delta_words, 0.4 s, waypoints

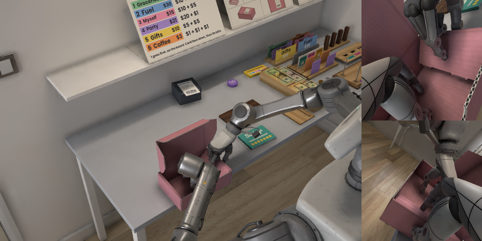R 119 1142 1110, -9 99 -6, -82 -11 -55, 20, tips 15 29 133, 16 82 135, 7 47 77, -11 44 69. L 12 1179 1058, 0 100 1, 8 1 -100, 20, tips 15 -26 134, 16 -77 135, 7 -47 80, -11 -43 71. Base. Camera 1198, -2 63 77, 100 3 0

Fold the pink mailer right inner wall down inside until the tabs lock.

R right 4 down 10 away 5 tipaway 3 tipright 4 close 8t499503500i501491499 L left 2 down 22 near 3 tipnear 1 open 16t498511502i499491501m500501500r500500500 B500500500
